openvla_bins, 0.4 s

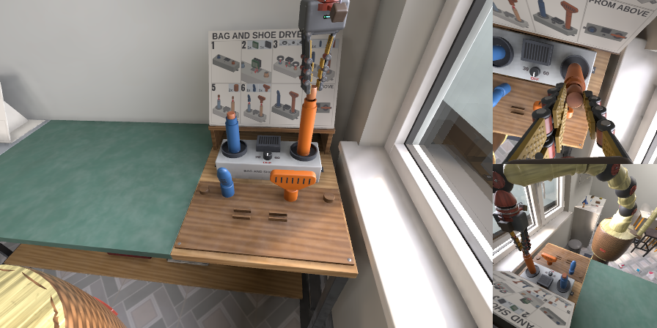R 172 -210 602, 5 75 65, 99 -13 7, 23. Base. Camera 517, -5 -75 -66

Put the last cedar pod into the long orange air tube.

128 133 132 128 128 128 29 128 128 128
